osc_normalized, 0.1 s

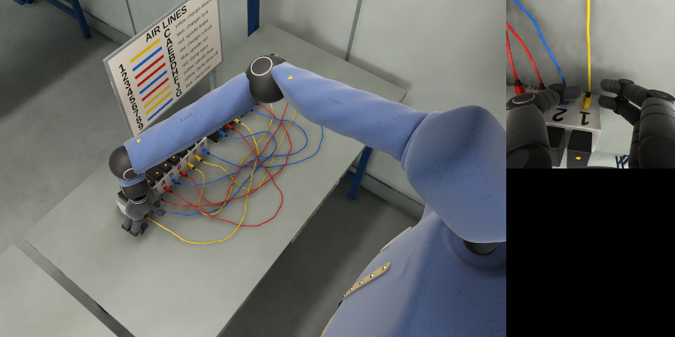R 844 103 890, 13 -3 -99, -14 99 -5, 26, tips 0 -25 159, 15 24 160, -15 23 160. Base. Camera 125 410 2230, 36 -42 -83, -76 -65 0

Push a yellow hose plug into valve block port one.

[-0.025, -0.002, 0.028, 0.000, 0.000, 0.000, 0.65, 0.000, 0.000, 0.000, 0.000, 0.000, 0.000, 0.000, 0.000, 0.000, 0.000, 0.000, 0.000]
